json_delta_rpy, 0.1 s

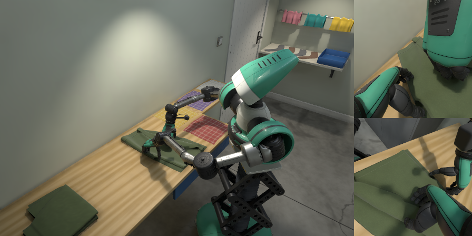R 383 -273 902, -21 -33 -92, 48 78 -39, 47, tips 15 16 124, 21 78 126, 4 78 125, -12 78 122, -27 81 110. L 513 -184 888, -1 0 -100, -63 78 1, 83, tips 15 2 124, 21 -96 125, 4 -96 125, -12 -97 122, -28 -96 107. Base. Camera 564 983 1924, -14 -82 -56, -99 16 1

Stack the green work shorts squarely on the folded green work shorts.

{"left": {"position": {"x": -0.8, "y": 0.1, "z": -0.5}}}
